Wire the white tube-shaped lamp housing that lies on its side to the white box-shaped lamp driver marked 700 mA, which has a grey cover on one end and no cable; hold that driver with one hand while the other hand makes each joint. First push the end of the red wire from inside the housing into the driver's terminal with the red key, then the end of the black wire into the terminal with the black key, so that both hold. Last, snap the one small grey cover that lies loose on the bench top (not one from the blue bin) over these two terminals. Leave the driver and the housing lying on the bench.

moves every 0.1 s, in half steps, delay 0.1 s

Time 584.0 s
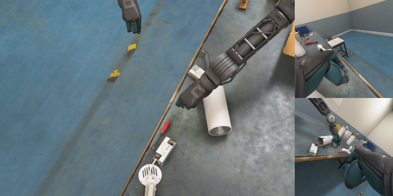C561 R472802485506598479525478406000t521544580i517548624m506543575r490540566e390737567 L512825427479596518568501573008t515469624i515436625m507456563r490458556e609746483

R514522468487490494500i500499500 L499482534470498472500
R513522468487492494500i500501500 L501484534468498473500
R513524468487490494500i500501500 L501484534468498475500
R514524468487490494500 L506490532470498474500
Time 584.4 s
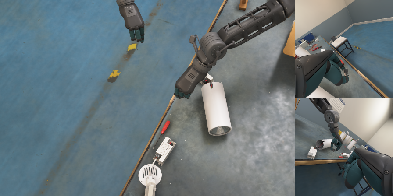C561 R475806478512595471530469410000t521544580i517546624m506543575r490540566e393742566 L513822434497600498569504572008t515469624i515436625m507456563r490458556e611747485

R514522468487490494500i500502501 L509496533470498474500
R514522468487492494500i500502501 L515504533470498472500
R513524468487492494500 L518508534470498472500
R514522468485490494500 L520510533471498472500
